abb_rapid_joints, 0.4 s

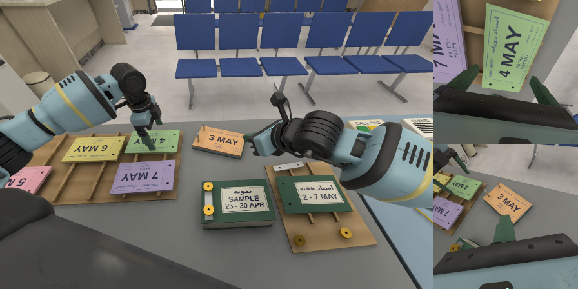R joints 101 26 -81 103 -125 49 27, 561 48 134, 44 62 -65, 83 -56 2, 0. L joints 87 54 -57 91 74 -93 139, 549 365 64, 6 -6 -100, 95 32 4, 110. Torso joints 402. Base. Head 18 48. Camera 190 24 505, 64 20 -74, 31 -95 0
T_ROB_R: MoveAbsJ [100.8,26.0,-81.1,103.3,-124.7,49.0,26.5], vmax, fine, tool0;
T_ROB_R: g_MoveTo 0.0;
T_ROB_L: MoveAbsJ [86.6,54.2,-56.6,90.9,73.9,-93.1,139.0], vmax, fine, tool0;
T_ROB_L: g_MoveTo 110.0;
Set_torso [402.0];
Set_base [0.0,0.0,0.0];
Set_head [17.8,48.0];

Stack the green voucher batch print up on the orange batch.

T_ROB_L: MoveAbsJ [86.2,54.4,-56.4,91.2,73.7,-92.9,140.6], vmax, fine, tool0;
